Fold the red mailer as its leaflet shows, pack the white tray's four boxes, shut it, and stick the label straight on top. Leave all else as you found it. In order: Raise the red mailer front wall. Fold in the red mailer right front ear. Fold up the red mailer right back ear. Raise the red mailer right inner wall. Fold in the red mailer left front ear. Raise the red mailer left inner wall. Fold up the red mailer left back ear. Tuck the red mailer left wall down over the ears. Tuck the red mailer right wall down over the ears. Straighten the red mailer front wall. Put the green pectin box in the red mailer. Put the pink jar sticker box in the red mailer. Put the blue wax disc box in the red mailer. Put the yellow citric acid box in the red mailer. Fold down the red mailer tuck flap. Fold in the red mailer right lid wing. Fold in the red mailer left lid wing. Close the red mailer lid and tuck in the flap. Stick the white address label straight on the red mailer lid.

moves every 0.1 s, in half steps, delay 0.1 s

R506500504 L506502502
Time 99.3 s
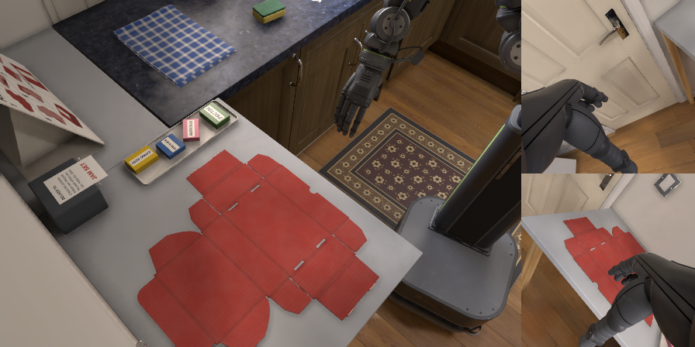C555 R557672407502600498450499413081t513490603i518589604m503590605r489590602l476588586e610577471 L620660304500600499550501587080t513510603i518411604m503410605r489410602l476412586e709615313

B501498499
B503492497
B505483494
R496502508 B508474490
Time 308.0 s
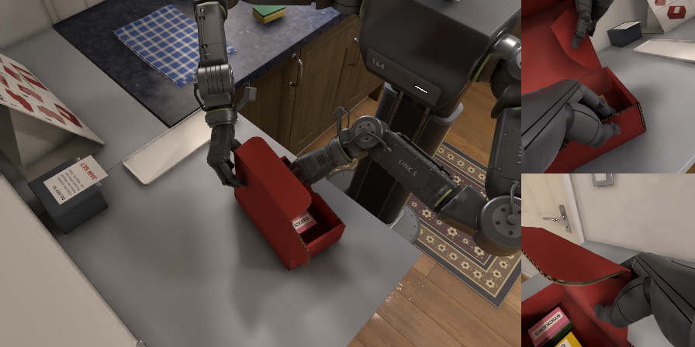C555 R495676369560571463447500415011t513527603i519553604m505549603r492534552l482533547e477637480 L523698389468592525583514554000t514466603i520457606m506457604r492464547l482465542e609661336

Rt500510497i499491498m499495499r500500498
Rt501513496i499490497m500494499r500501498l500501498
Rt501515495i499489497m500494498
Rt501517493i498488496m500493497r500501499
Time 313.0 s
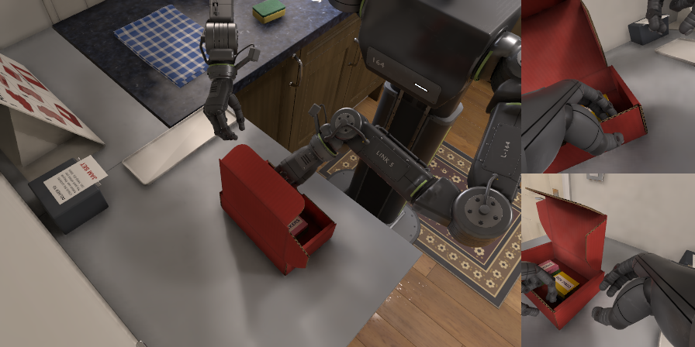C555 R489678402544583465447493416022t513522604i520557605m505557605r492534556l482533550e484636512 L513698387464592518570514570020t512477604i520445605m506445605r492466554l482467549e599661341

Lr500500502l500500501
L502492500r499500502l500500501e496486496
L502478500r499500502e490466492
L510456494502502500500t500507500i500493500m500493500e498440482
L520432482502504500500t500512500i500488500m500487500e519424470
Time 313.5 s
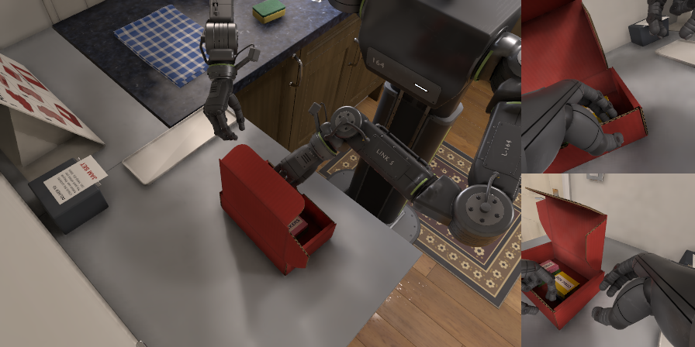C555 R488678402544583465447493416022t513522604i520557605m505557605r492534556l482533550e484637512 L513695386464592518570514570023t512479604i520443605m506443605r491466556l482467550e598657339

L541426461506508500500t500513500i500486500m500486500
L563442435510512502500
L578460416514516502500
L586472406516518502500e663466467
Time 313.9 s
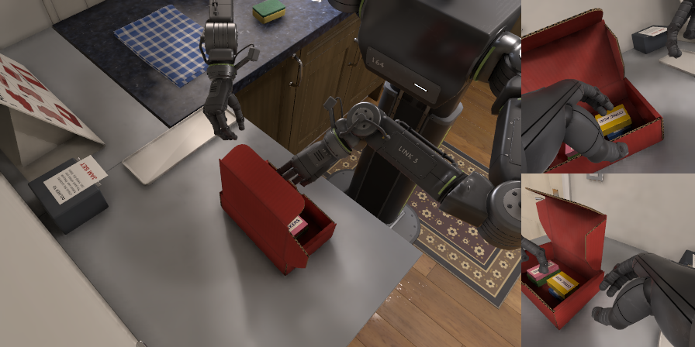C555 R488678402544583465447493416022t513522604i520557605m505557605r492534556l482533550e484637512 L522685378465590524574511566049t512491604i520429605m506429605r491466556l482467550e613648332

R510500496500502502500 L584476400516520502500
R522502492500504504500 L578476398516522502500
R544508481502510508500 L570478391518524504500
R571512465504518512500 L562476387520524504500
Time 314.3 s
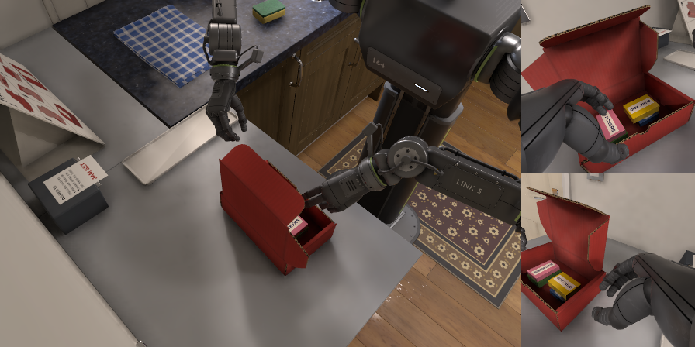C555 R491679401542584465445492417022t513522604i520557605m505557605r492534556l482533550e484637511 L535681361468587537582506557050t512492604i520429605m506429605r491466556l482467550e639642330

R593514452504524516500 L554478381522524506500
R603514442504528518500 L548478377522524506500
R605512436502526516500e471524365 L535478375522524506500
R601512430500524514500e481522340 L514476376520524506500
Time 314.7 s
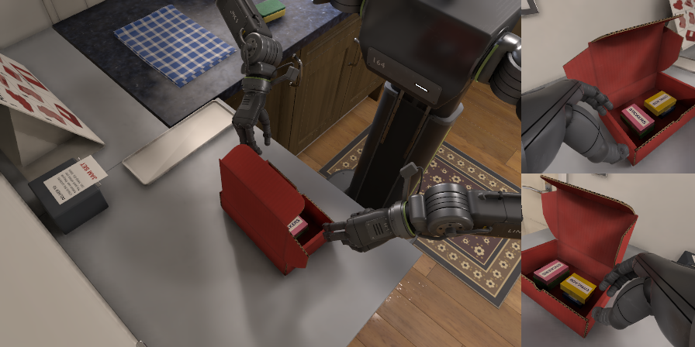C555 R505682393530588463436490424022t513522604i520557605m505557605r492534556l482533550e480638501 L542678343471582550588502547050t512492604i520429605m506429605r491466556l482467550e650639333

R598512422502520512500 L484476384518524506500
R592512416502516510500e510518322 L452480397516520504500
R588512412504512506500e526494324 L426484408512516504500
R584512410504510506500e539460329 L410486418510512502500
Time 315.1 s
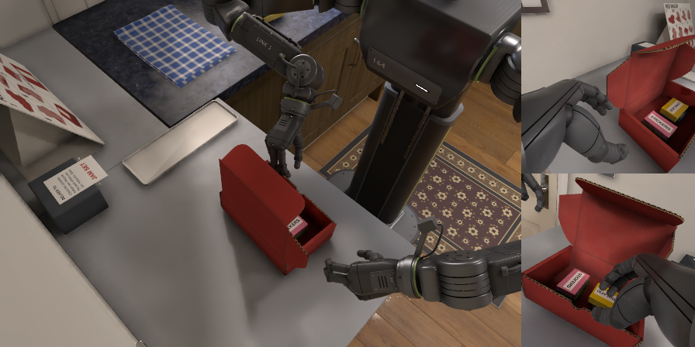C555 R522684377519590462428486432022t513522604i520557605m505557605r492534556l482533550e479642466 L537674321477574563594500534050t512492604i520429605m506429605r491466556l482467550e638643330

R578516416504508504500e553442343 L401488430506512502500
R570520425504506506500e559438365 L397488444506510502500
R551530445e556452399 L404490478504508502500
R531544471502502502500e539472435 L416496520
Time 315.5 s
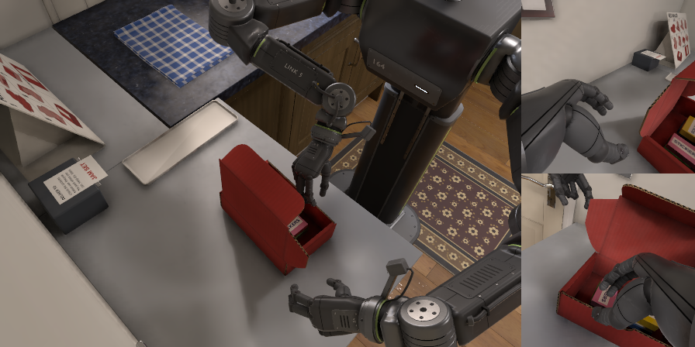C555 R534688363515592463425486435022t513522604i520557605m505557605r492534556l482533550e488633441 L521672310480570568596500528050t512492604i520429605m506429605r491466556l482467550e611643332

R512552490e523494464 L433500549
R504548502e514512480 L451500555
R502538504e506516490 L471502543
hold
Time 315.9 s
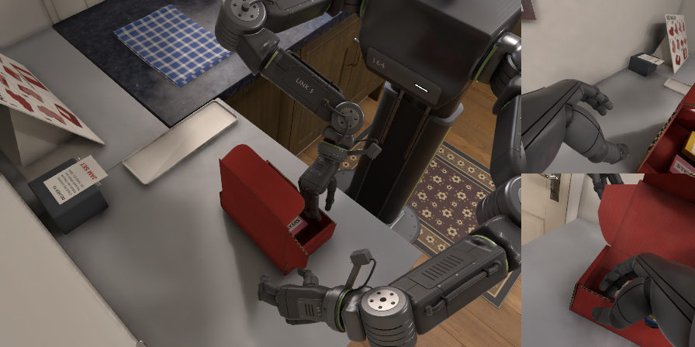C555 R536697362515592463425486435022t513522604i520557605m505557605r492534556l482533550e491633436 L512673318481570568596500527050t512492604i520429605m506429605r491466556l482467550e605644334

hold
R500502502 L500500506
Rt500505500i500495500m500496500
hold
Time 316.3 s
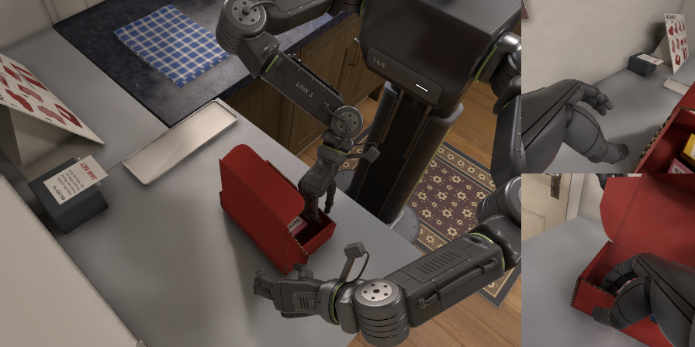C555 R536698362515592464425486435022t513522604i520557605m505557605r492534556l482533550e491633436 L511673318481570568596500527050t512492604i520429605m506429605r491466556l482467550e605643334

Ri500495500m500495500
Rt500504500i500495500m500495500
Ri500495500m500495500
Rt499504500i500495500m500495500
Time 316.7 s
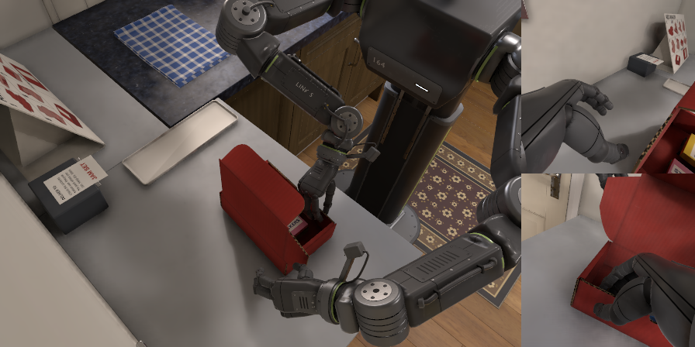C555 R536698362515592464425486435008t513528604i520549605m505549605r492534556l482533550e491633436 L511673318481570568596500527050t512492604i520429605m506429605r491466556l482467550e605643334

Rt499504500i500494500m500495500
Rt500504500i500494500m500495500
Rt500504500i499499499m500495500
Rt500501500i499498499m500499500
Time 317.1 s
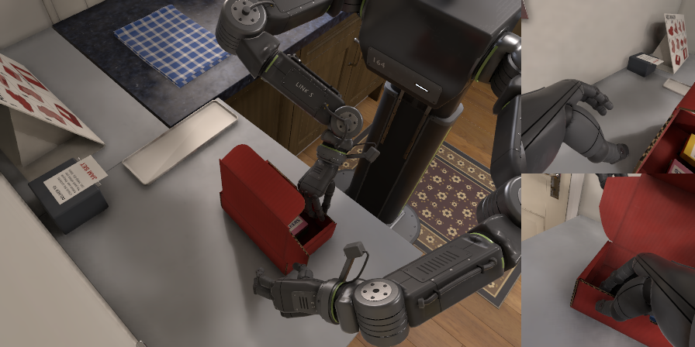C555 R535697362515592464425486435001t512531605i521545606m505544606r492534556l482533550e491633436 L511673318481570568596500527050t512492604i520429605m506429605r491466556l482467550e605643334

Rt502517493i497490496m499493495r500500499l501500499
Rt505532482i495482492m498485490r500500497l501500498
Rt507540472i493477487m498480486
Rt507538472r500500497l501500498
